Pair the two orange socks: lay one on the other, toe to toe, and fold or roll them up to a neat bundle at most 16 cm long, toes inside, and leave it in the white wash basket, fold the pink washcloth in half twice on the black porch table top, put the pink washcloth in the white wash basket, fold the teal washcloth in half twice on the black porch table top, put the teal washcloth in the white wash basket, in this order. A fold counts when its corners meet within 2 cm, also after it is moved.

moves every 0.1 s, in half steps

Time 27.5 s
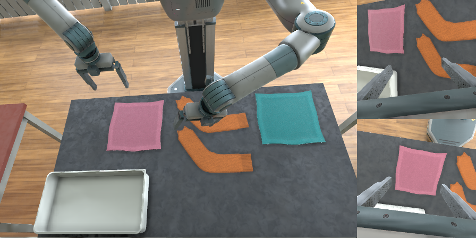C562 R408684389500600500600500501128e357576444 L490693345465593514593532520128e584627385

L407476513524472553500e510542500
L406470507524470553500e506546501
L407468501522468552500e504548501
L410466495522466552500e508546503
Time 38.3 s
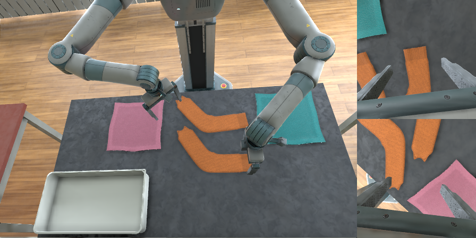C562 R462723381511599507421513440128e375649402 L547737325500600500501500400128e598655392

R510488489492510513500e537466470
R508490491494508511500e533472475
R508490491494506509500e530478479
R505492493495504507500e523482484
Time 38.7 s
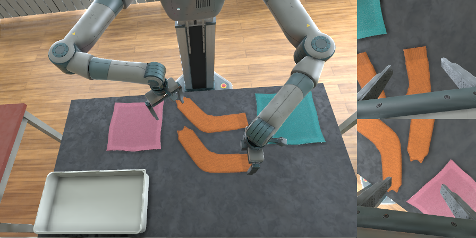C562 R464721379503600502417503445128e380644398 L547737325500600500501500400128e598655392

R503494494495504505500e520486487
R502496498
hold
hold
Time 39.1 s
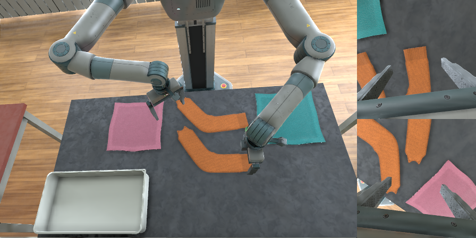C562 R465721378500600500416500446128e382642396 L547737325500600500501500400128e598655392

hold
hold
hold
R499496504
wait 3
R502498502
hold
hold
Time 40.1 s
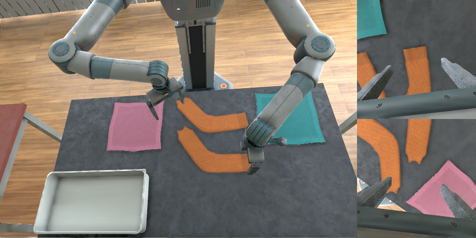C562 R465720378501600500416500446128e382642397 L547737325500600500501500400128e598655392

R519532481500500502460 L500510502500500500460
R539566460500500502460 L500524502500500500460
R554596442500500502460 L500536502500500500460
R560604433500500500460 L500540502500500500460
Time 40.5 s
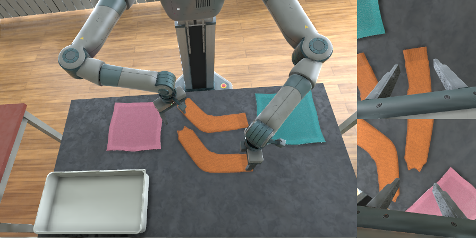C562 R471731371500600501416500446072e389647394 L547741325500600500501500400074e597657393

R562606433500502500460 L499538504500500500460
R557600438498502500487 L499534504500500500485
R541572458 L497522504
R522538477
